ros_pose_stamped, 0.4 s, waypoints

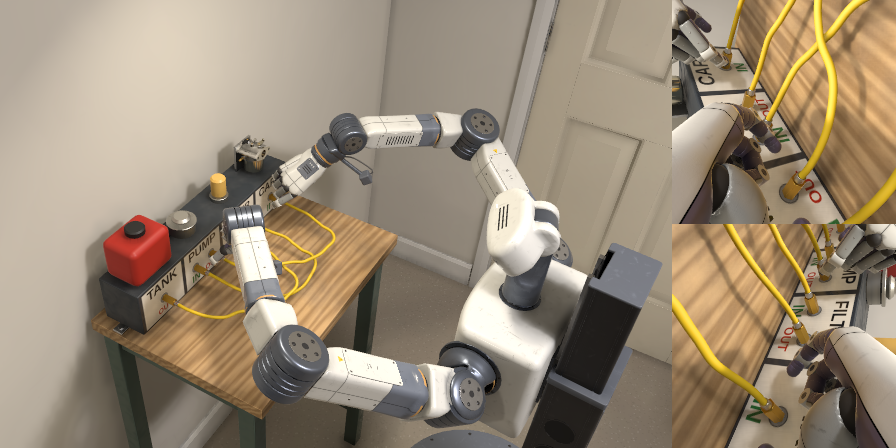R 649 -56 70, 59 -10 -80, 6 100 -7, 43, tips 14 7 118, 15 86 118, 6 44 74, -10 40 65, -21 39 59. L 632 181 70, 57 20 -80, -9 98 18, 41, tips 15 -8 117, 15 -86 119, 7 -43 74, -10 -40 66, -22 -40 58. Camera -158 1052 1173, 39 -65 -65, -83 -55 5
right_pose: {position: {x: 0.6491, y: -0.0557, z: 0.0698}, orientation: {x: 0.017, y: 0.949, z: -0.045, w: 0.311}}
right_gripper: {position: 0.0430}
right_thumb: {thumb_x: 0.0144, thumb_y: 0.0070, thumb_z: 0.1178}
right_index: {index_x: 0.0147, index_y: 0.0863, index_z: 0.1184}
right_middle: {middle_x: 0.0064, middle_y: 0.0438, middle_z: 0.0745}
right_ring: {ring_x: -0.0099, ring_y: 0.0399, ring_z: 0.0651}
right_little: {little_x: -0.0214, little_y: 0.0389, little_z: 0.0591}
left_pose: {position: {x: 0.6323, y: 0.1808, z: 0.0699}, orientation: {x: -0.014, y: 0.948, z: 0.100, w: 0.302}}
left_gripper: {position: 0.0415}
left_thumb: {thumb_x: 0.0147, thumb_y: -0.0081, thumb_z: 0.1171}
left_index: {index_x: 0.0147, index_y: -0.0860, index_z: 0.1185}
left_middle: {middle_x: 0.0067, middle_y: -0.0431, middle_z: 0.0741}
left_ring: {ring_x: -0.0098, ring_y: -0.0404, ring_z: 0.0656}
left_little: {little_x: -0.0218, little_y: -0.0397, little_z: 0.0580}

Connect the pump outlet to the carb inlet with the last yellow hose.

right_pose: {position: {x: 0.5798, y: -0.0872, z: 0.1362}, orientation: {x: 0.060, y: 0.950, z: -0.055, w: 0.301}}
right_gripper: {position: 0.0426}
right_thumb: {thumb_x: 0.0142, thumb_y: 0.0071, thumb_z: 0.1178}
right_index: {index_x: 0.0150, index_y: 0.0852, index_z: 0.1182}
right_middle: {middle_x: 0.0064, middle_y: 0.0438, middle_z: 0.0747}
right_ring: {ring_x: -0.0100, ring_y: 0.0400, ring_z: 0.0657}
right_little: {little_x: -0.0210, little_y: 0.0388, little_z: 0.0592}
left_pose: {position: {x: 0.5600, y: 0.2027, z: 0.1365}, orientation: {x: -0.088, y: 0.945, z: 0.123, w: 0.290}}
left_gripper: {position: 0.0418}
left_thumb: {thumb_x: 0.0157, thumb_y: -0.0081, thumb_z: 0.1171}
left_index: {index_x: 0.0147, index_y: -0.0859, index_z: 0.1186}
left_middle: {middle_x: 0.0067, middle_y: -0.0431, middle_z: 0.0744}
left_ring: {ring_x: -0.0100, ring_y: -0.0399, ring_z: 0.0662}
left_little: {little_x: -0.0211, little_y: -0.0391, little_z: 0.0581}
